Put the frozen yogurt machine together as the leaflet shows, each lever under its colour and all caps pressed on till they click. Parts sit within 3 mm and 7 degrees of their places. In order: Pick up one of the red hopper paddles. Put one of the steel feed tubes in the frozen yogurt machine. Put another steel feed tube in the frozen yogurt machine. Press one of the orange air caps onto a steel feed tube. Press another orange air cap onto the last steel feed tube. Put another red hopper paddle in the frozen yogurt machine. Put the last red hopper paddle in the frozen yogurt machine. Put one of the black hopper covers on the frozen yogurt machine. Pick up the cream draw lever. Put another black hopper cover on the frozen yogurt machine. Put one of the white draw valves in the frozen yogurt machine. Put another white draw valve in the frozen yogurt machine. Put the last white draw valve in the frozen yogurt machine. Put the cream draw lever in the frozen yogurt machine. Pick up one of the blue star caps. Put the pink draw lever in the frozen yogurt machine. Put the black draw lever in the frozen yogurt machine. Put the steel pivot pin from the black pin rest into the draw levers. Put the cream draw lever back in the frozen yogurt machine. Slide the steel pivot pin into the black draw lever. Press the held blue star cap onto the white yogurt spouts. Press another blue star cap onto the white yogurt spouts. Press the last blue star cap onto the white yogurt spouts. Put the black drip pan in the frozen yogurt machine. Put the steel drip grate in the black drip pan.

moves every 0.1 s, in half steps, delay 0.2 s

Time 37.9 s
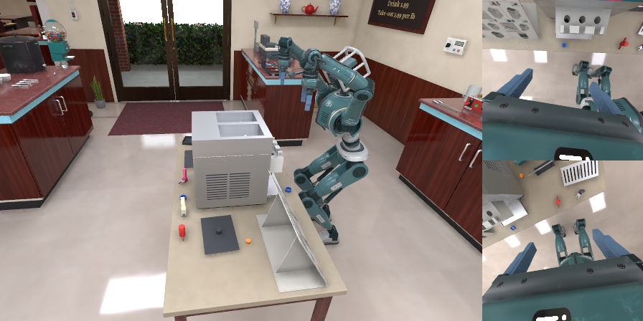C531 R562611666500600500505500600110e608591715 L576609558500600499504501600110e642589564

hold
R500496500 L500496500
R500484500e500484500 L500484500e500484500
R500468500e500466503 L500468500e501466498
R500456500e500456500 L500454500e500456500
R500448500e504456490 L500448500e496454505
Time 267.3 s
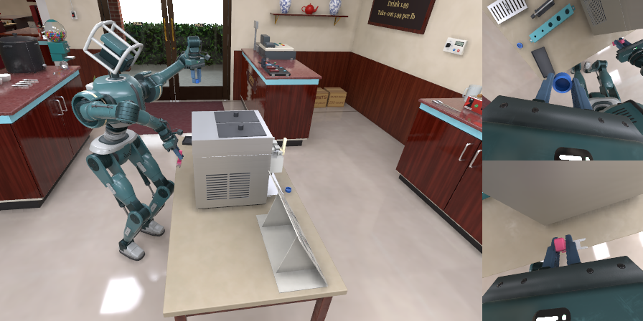C531 R421696583545589506517499401013e382606518 L436614658505600496441500420034e412597721

R482444521507438501500
R480442520507440498500
R480440520508440494500
R477436520509440492500
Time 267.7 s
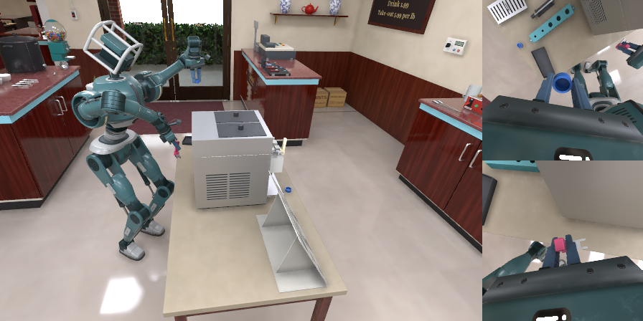C531 R417684588536588530559503419013e373594513 L436614658505600496441500420034e412597721

R477434520511442491500
R479438519510450488500
R481446516509460489500
R484458513507472492500
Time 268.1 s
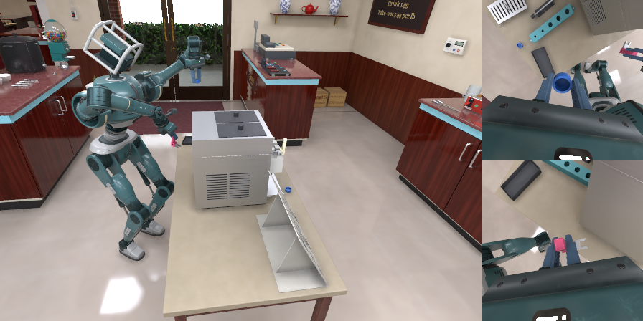C531 R412669592526583549587502450013e363592505 L436614658505600496441500420034e412597721

R491470508505482494500
R495484506
hold
R500500500
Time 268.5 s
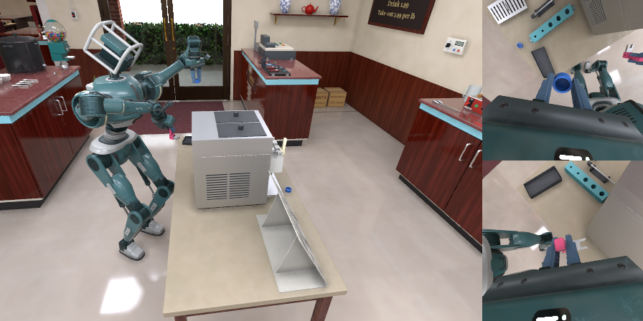C531 R410662594522580556593500463013e360596501 L436614658505600496441500420034e412597721

hold
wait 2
B499500499
B496502495
B492505490
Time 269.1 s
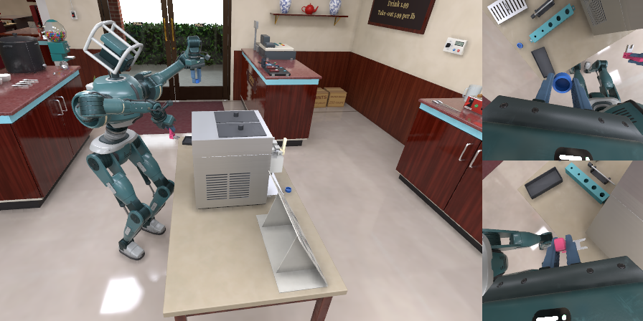C531 R410662594522580556593500463013e360596501 L436614658505600496441500420034e412597721

B487507484
B482509478
B478512472
B474515467
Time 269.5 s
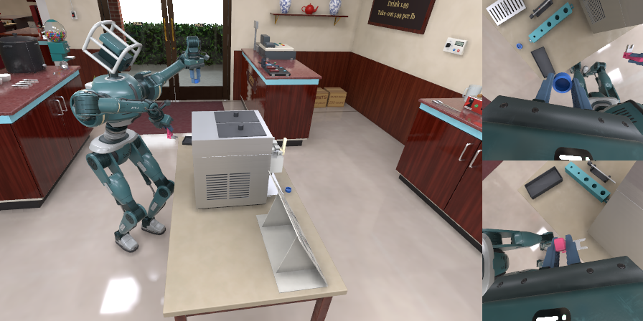C531 R406662595524580555592500460013e354596503 L435614657505600496438500422034e412597721

B471517463
B467519458
B463521453
B459524448
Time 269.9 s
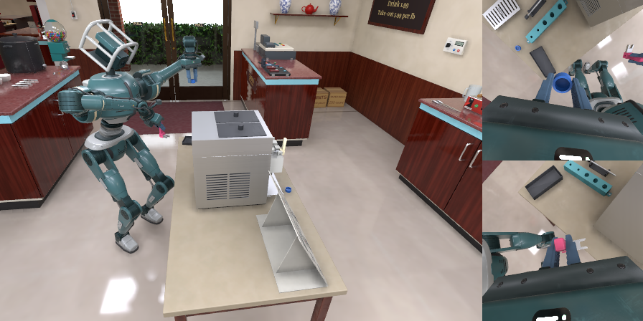C531 R393662598531580552586500449013e329596514 L429614657505600496429500430034e415597723

B457526445
B454527441
B451529437
B448531433
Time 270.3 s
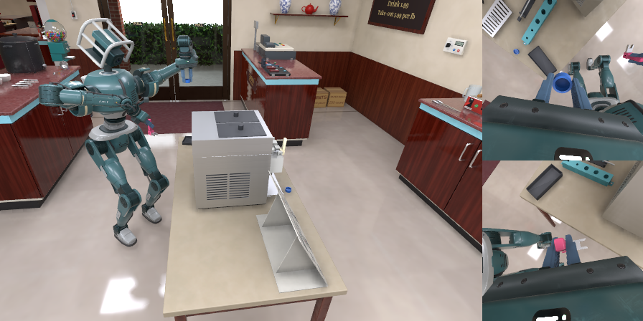C531 R375662606539580546576500435013e298596534 L421614657504600495418500443034e418597725

B446533430
B444535427
B442536425
B441536423
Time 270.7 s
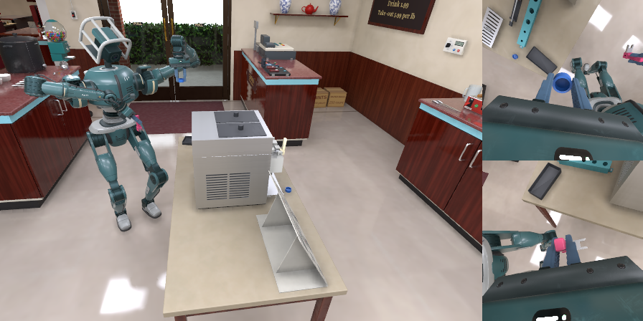C531 R355662619548580537561500420013e265596565 L411614660503600494408500462034e422597727

B440538421
B439539420
B438539419
B437539418
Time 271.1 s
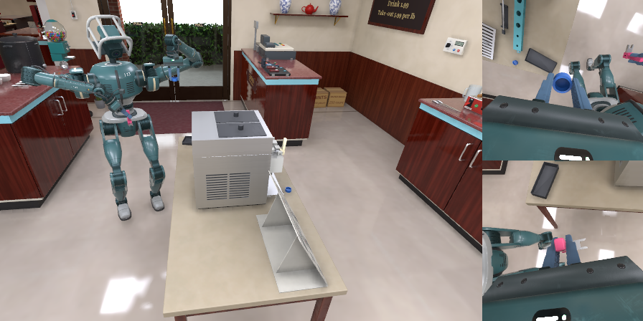C531 R339662636555580526543500410013e242596597 L402614664502600494402501482034e427597727

B437539418
B437539418
B438538419
B438538420
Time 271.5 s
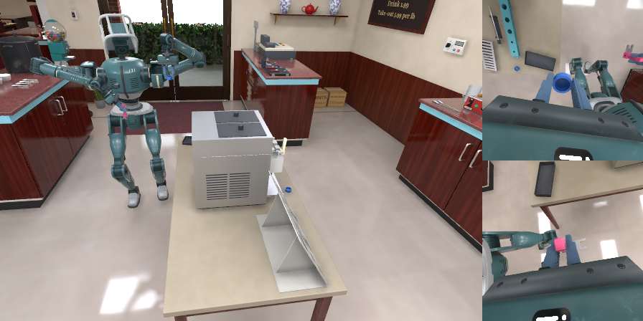C531 R323662663560580509516500401013e218596659 L392614673500600494401500510034e434597726

B439538421
B441537423
B443535425
B444534428
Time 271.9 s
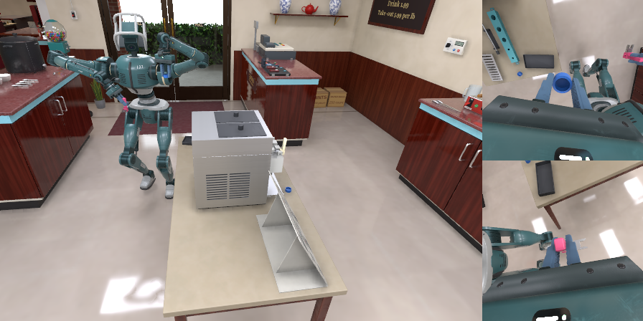C531 R317662690560580495491500400013e213596711 L385614683498600494406500534034e439597724

B446533431
B449531433
B451530436
B454528441
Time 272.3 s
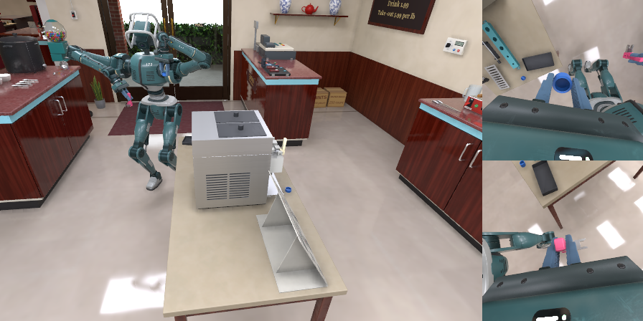C531 R316662714558580482470500404013e220596756 L382614692497600494415500553034e443597722

B457525445
B460523449
B464521453
B467519458
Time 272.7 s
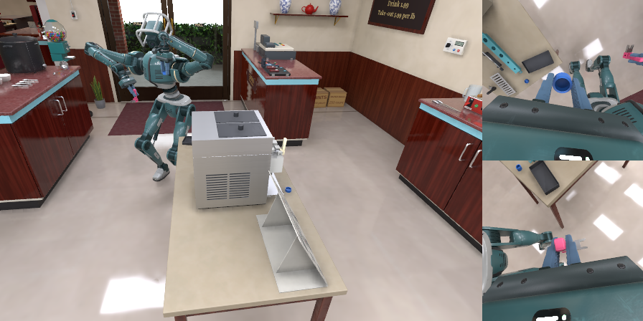C531 R319662733554580472454500411013e232596791 L380614700496600495426500567034e446597719

B471516463
B475514468
B479511474
B483509479
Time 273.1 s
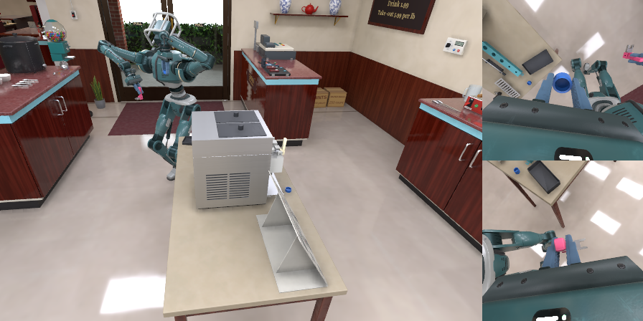C531 R323662745550580466444500417013e243596813 L380614706495600495434500575034e447597716

B488507485
B492504490
hold
B498501498
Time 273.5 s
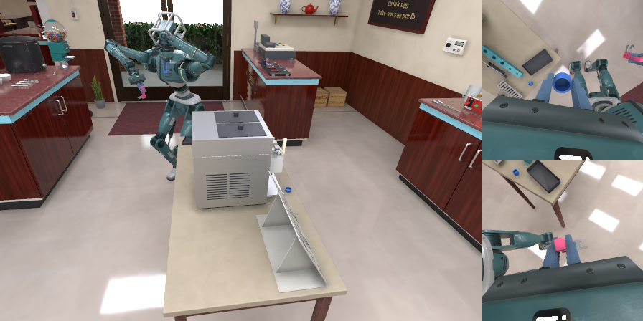C531 R326662750548580464440500420013e249596822 L380614708495600496438500578034e448597716

B497502497
B493504495
B489505492
B485506490
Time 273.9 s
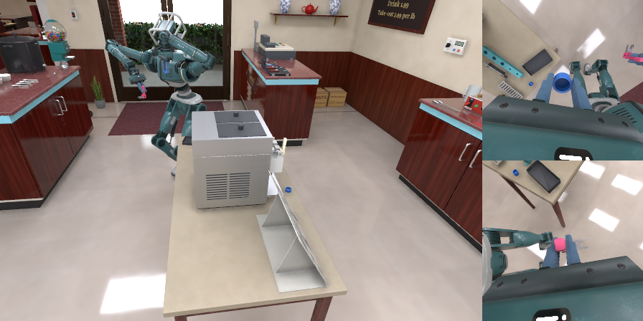C531 R326662751548580464440500420013e251596824 L381614709495600496439500579034e448597716

B482508487
B479509485
B476511483
B473512481
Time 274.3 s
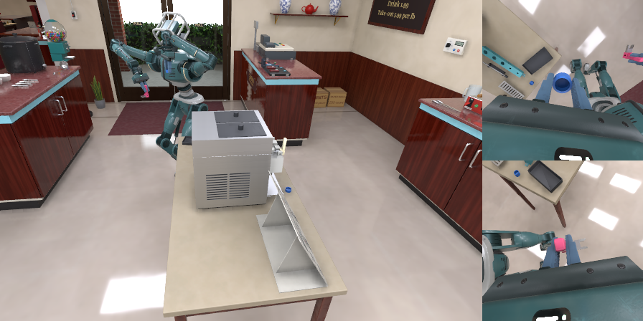C531 R331662757547580462437500423013e258596833 L384614713495600496442500581034e451597717

B470514478
B468515476
B465517474
B462518472
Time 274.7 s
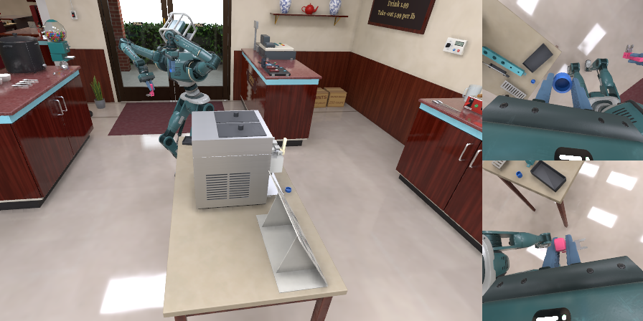C531 R339662767544580459432500427013e271596847 L389614719495600496447500585034e457597719

B459519470
B456520468
B453522466
B451523465
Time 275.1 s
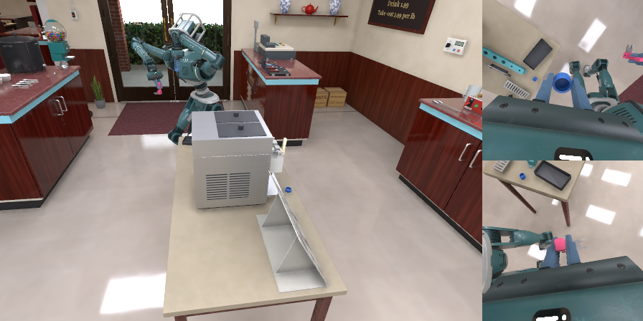C531 R352662779540580455425500434013e292596865 L397614727495600497455500589034e465597720

B450524464
B448525462
B446526460
B443527458
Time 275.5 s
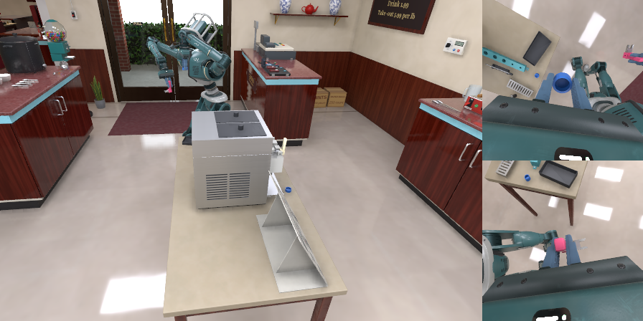C531 R367662791536580451419500441013e312596880 L407614734494600497464500593034e472597721

B441529457
B440529456
B439530455
B438530454
